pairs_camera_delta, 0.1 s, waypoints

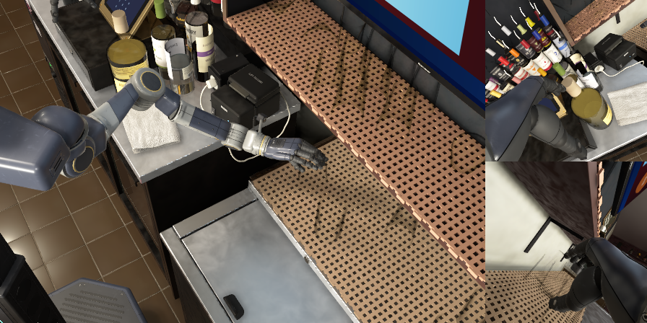R 200 7 1554, 73 61 32, 59 -31 -75, 74, tips 15 3 125, 21 93 128, 4 90 125, -13 91 121, -27 92 108. L -485 -434 1549, 12 65 75, -86 45 -25, 96, tips 15 12 123, 21 -106 124, 4 -106 125, -13 -107 122, -28 -104 102. Camera 2258, -1 -63 -78

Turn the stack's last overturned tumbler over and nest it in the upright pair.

R: position x=+2 y=+5 z=-13 rotation rx=-8.0 ry=-0.3 rz=-0.5 grip=-15 thumb thumb_x=+0 thumb_y=+27 thumb_z=-2 index index_x=+0 index_y=-5 index_z=+1 middle middle_x=+0 middle_y=-14 middle_z=-2 ring ring_x=+1 ring_y=-5 ring_z=+0 little little_x=+0 little_y=+0 little_z=+1 | L: position x=-1 y=+0 z=+1 rotation rx=+0.1 ry=+0.1 rz=-0.1
